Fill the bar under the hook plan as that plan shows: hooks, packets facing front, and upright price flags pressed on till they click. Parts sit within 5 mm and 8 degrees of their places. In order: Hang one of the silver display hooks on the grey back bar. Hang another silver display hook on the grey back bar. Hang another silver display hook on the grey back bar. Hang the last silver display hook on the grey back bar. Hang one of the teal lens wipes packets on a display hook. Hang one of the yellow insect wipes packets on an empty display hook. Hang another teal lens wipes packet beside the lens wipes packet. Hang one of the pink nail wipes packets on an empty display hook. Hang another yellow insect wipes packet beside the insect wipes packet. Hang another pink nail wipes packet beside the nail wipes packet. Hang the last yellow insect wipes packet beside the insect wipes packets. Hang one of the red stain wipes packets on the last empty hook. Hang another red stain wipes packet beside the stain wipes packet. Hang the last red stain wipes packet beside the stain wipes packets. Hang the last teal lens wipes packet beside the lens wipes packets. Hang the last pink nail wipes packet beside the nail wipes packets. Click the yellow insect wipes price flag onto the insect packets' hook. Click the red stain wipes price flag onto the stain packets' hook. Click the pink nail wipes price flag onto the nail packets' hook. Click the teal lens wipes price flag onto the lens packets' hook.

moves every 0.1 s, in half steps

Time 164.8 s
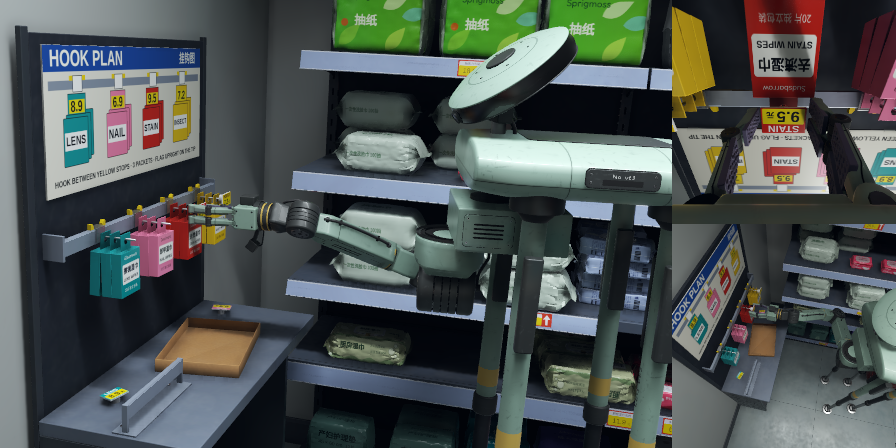C514 R427602677403502526474501403059e566636684

R542506498499500497500
R545512506499498493485e558478496
R544524525498496484500e568446498
R540538545495496474500
R534558564494494463500
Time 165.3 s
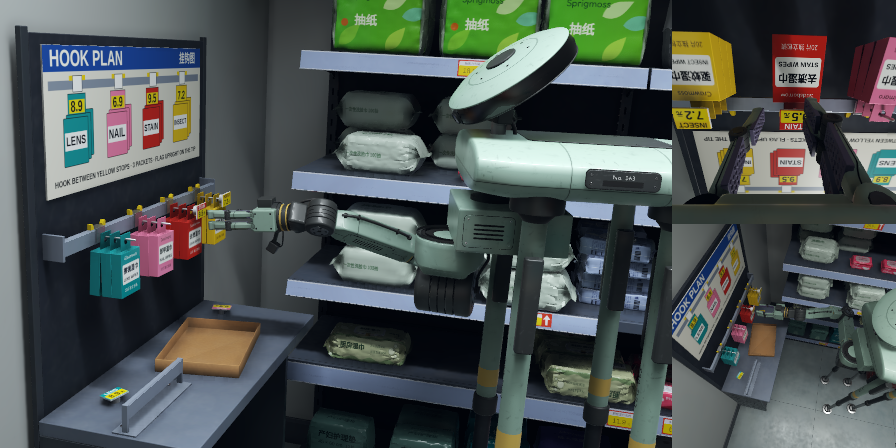C514 R436605680403510524476502403048e580628684

R531576578493492454500
R523590585491492449500
R510598586489492448500
R498604584489492448500
R492606577491492449500
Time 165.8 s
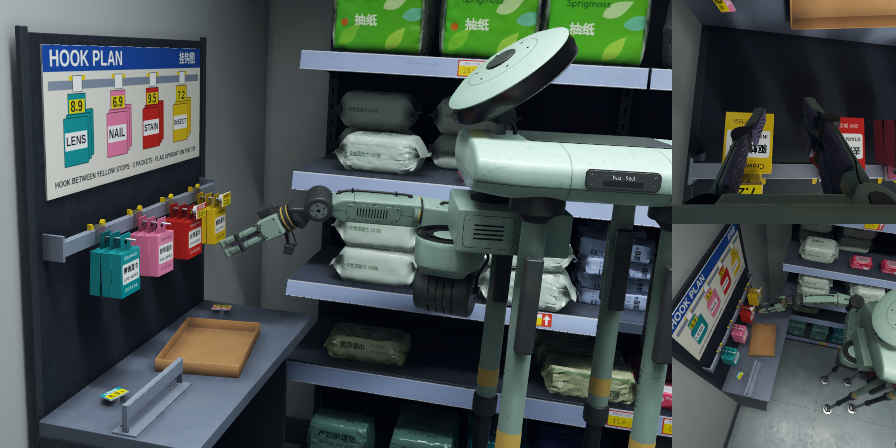C514 R441629703417553516484504401044e582600683

R492608577492492447500
R490606576492492447500
R491608579492492447500e382512514
R490608576493494449500e374518506
R492596570493494454500e372522497
